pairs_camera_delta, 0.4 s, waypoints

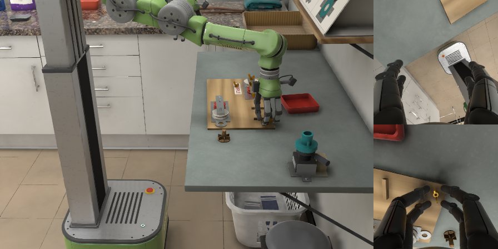R 263 -20 1476, 4 88 48, 23 46 -86, 19, tips 18 -18 147, 18 18 147, -18 18 147, -18 -18 147. L 12 -377 1857, 3 89 46, -57 40 -72, 126, tips 18 74 147, 18 -74 147, -18 -74 147, -18 74 147. Base. Camera 726, -3 -88 -48

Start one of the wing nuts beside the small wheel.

R: position x=+0 y=-1 z=+0 grip=-10 thumb thumb_x=+0 thumb_y=+5 thumb_z=+0 index index_x=+0 index_y=-5 index_z=+0 middle middle_x=+0 middle_y=-5 middle_z=+0 ring ring_x=+0 ring_y=+5 ring_z=+0 | L: position x=+0 y=+0 z=+0 | base forward=+0 left=+0 turn_left=+0.0
